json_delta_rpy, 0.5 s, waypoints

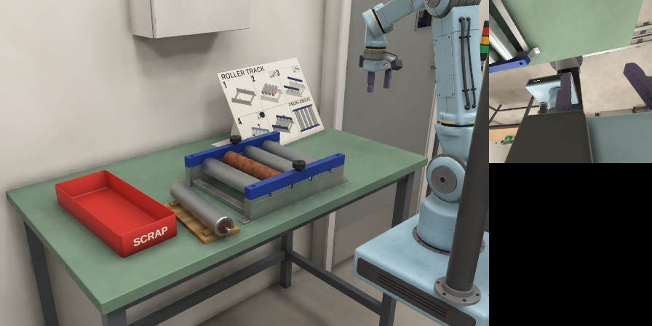R 438 -163 252, 0 0 -100, 0 -100 0, 72. Base. Camera -399 1034 589, 71 -59 -38, -64 -77 -1

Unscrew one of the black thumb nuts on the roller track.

{"arm": {"position": {"x": 0.0, "y": 2.5, "z": 0.4}, "rotation": {"roll": -0.2, "pitch": 0.0, "yaw": 0.0}}, "base": {"forward": 0.0, "left": 83.6, "turn_left": 0.0}}
